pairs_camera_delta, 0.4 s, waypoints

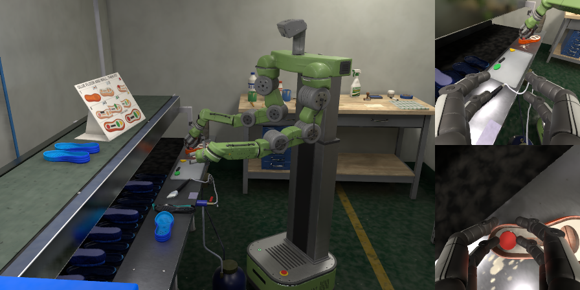R -185 4 2479, -44 76 48, 66 -8 75, 26, tips 19 -21 147, 18 21 147, -18 22 147, -18 -22 147. L -94 65 1897, -32 14 94, 93 -13 34, 55, tips 19 36 147, 18 -36 147, -18 -36 146, -18 36 147. Base. Camera 869, -1 -94 -33

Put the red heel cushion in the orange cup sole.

R: position x=+0 y=+0 z=+0 grip=+12 thumb thumb_x=+0 thumb_y=-6 thumb_z=+0 index index_x=+0 index_y=+6 index_z=+0 middle middle_x=+0 middle_y=-1 middle_z=-2 ring ring_x=+0 ring_y=+0 ring_z=-2 | L: position x=+0 y=+0 z=+0 grip=-1 index index_x=+0 index_y=+0 index_z=+0 middle middle_x=+0 middle_y=+1 middle_z=+0 ring ring_x=+0 ring_y=+0 ring_z=+0 | base forward=+0 left=+0 turn_left=+0.0
